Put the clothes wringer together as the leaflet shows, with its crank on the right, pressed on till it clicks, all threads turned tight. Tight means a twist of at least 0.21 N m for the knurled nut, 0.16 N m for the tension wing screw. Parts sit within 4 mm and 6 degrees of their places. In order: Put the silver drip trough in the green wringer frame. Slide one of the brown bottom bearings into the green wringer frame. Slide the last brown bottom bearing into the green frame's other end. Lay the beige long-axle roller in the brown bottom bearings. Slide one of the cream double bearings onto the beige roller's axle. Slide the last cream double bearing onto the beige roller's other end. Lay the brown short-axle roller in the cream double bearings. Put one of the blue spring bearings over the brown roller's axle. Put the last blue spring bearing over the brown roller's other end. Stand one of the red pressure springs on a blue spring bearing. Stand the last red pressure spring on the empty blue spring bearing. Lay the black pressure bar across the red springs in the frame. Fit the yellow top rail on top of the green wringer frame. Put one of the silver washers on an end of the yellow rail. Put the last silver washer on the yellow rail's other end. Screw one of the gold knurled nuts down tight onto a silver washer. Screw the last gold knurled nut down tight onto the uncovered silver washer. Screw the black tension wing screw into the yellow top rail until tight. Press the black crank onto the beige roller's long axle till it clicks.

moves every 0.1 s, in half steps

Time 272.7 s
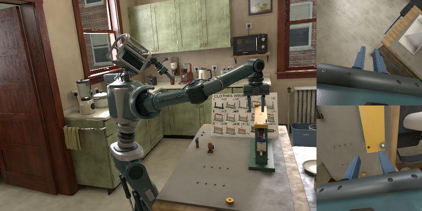C513 R605588540500600500595500469045e537554530 L524568766563577511517500401020e418558756

B491493442
B493494450
B495496465
B498498483
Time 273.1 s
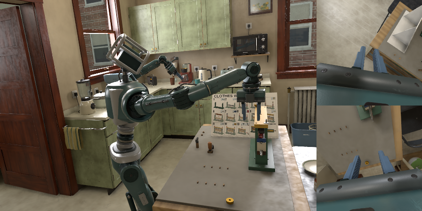C513 R591588515500600501590500457045e520554513 L540568750564577503504500400020e436558755

B499498489
B498496478
B496494460
B495492447
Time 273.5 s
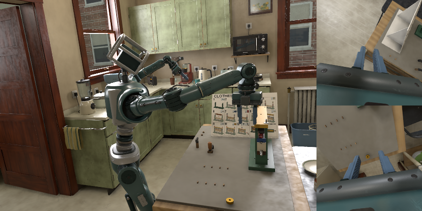C513 R581587501500600500586500449045e511554506 L551568740564577497495500400020e445558753

B494491441
B494491443
B495492451
B496494467
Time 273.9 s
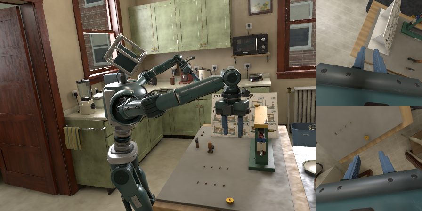C513 R559587475500600500577500436045e490554491 L567568715563577487479500402020e466558745

B498497485
hold
hold
hold
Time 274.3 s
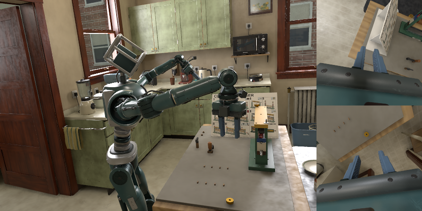C513 R557587474500600500576500435045e486554489 L568569714563577486478500403020e469558744

hold
hold
hold
hold
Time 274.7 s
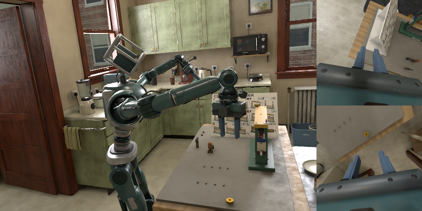C513 R557587474500600500576500435045e486554489 L568568714563577486478500403020e469558744

R499500506500480500500
R495500511500460500500
R495500513500442500500
R495500511500430500500
